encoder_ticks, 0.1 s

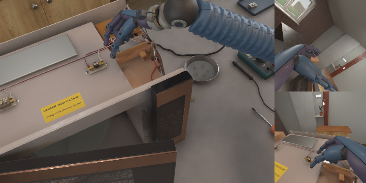R joints 83 59 -57 85 68 -62 77, 898 -477 378, 44 58 -69, 80 -60 0, 22, tips 16 13 144, 15 65 142, 6 36 80, -8 32 70. L joints 73 18 -26 125 17 -94 129, 655 47 637, 65 -75 9, -76 -65 6, 116, tips 15 27 139, 23 -111 142, 6 -111 142, -11 -111 137. Torso joints 432. Camera 519 33 1037, 30 -50 -82, -90 -44 -6
2998,2724,1404,3017,2820,1345,2924,22,16,13,144,15,65,142,6,36,80,-8,32,70,2883,2248,1754,3475,2238,982,3513,116,15,27,139,23,-111,142,6,-111,142,-11,-111,137,432

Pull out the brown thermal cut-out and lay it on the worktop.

2998,2718,1398,3016,2809,1337,2924,22,15,14,144,15,65,142,6,34,80,-8,31,70,2883,2248,1754,3475,2238,982,3513,116,15,27,139,23,-111,142,6,-111,142,-11,-111,137,432
